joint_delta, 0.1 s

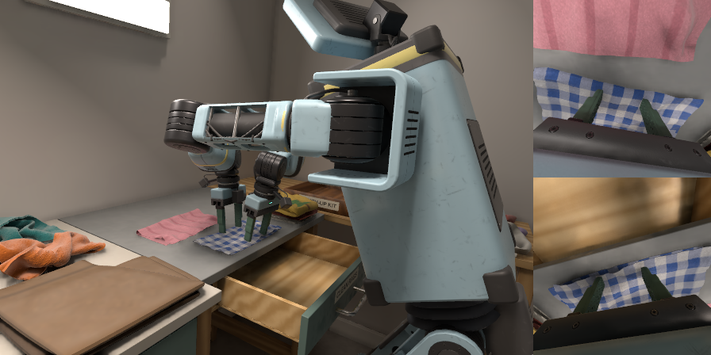R joints 104 10 -102 108 67 -81 101, 392 24 839, 17 1 -99, -1 100 0, 65. L joints 111 12 -108 82 97 -73 -110, 486 28 839, -12 0 -99, 2 -100 0, 65. Torso joints 435. Base. Camera -157 792 1192, 55 -81 -19, -82 -57 7

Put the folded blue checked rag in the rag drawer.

R498500499498498501500500 L499501499502499501501500
